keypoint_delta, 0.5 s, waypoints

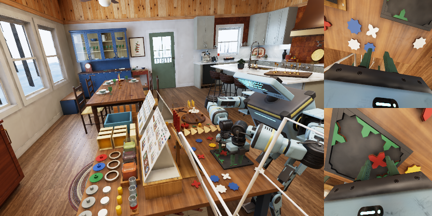R 395 724 1003, 0 100 0, -82 0 58, 42. L 376 632 773, 0 100 -1, 98 0 18, 34. Base. Camera 763, -2 35 94, 100 6 0

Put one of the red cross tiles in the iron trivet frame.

R500513499496500504503499499
